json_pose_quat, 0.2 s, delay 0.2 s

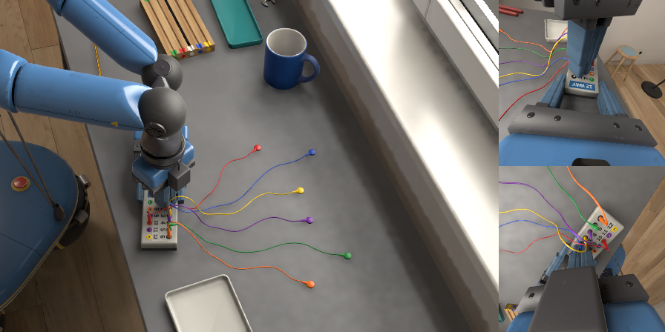R 638 -67 47, 0 0 -100, -29 -96 0, 5. L 618 -50 21, 44 -81 -38, -88 -47 0, 60. Camera 1061 -761 1205, -22 57 -79, 90 44 6
{"right": {"position": [0.638, -0.067, 0.047], "rotation": [0.002, -0.989, 0.146, -0.001], "gripper": 0.005}, "left": {"position": [0.618, -0.050, 0.021], "rotation": [0.284, 0.714, -0.428, 0.476], "gripper": 0.060}}

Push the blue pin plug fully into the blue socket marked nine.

{"right": {"position": [0.639, -0.067, 0.057], "rotation": [0.001, -0.989, 0.146, 0.000], "gripper": 0.000}, "left": {"position": [0.617, -0.050, 0.012], "rotation": [0.277, 0.721, -0.432, 0.466], "gripper": 0.050}}
